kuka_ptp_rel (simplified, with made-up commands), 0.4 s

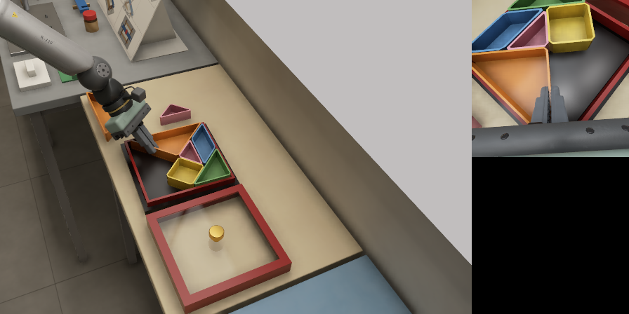R joints -63 53 -44 106 -2 25 83, 567 157 36, 39 -42 -82, -73 -68 -1, 2. Torso joints 539. Camera 360 -664 853, 33 62 -71, 90 -43 5

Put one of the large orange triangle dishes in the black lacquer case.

PTP_REL {A1 -0.11, A2 -0.26, A3 -0.15, A4 0.03, A5 -0.08, A6 0.21, A7 -0.10}
GRIP(13.2)
